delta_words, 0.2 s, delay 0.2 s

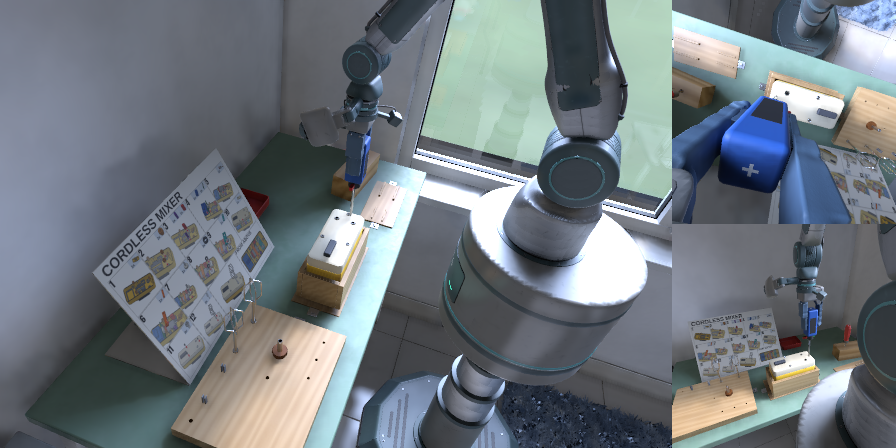R 103 597 872, 3 100 -1, -33 0 -94, 41. Base. Camera 1661, 7 66 75, 99 -10 0

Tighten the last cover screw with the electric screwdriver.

R down 4 away 2 tipaway 1 tipleft 1 close 9 B500500500
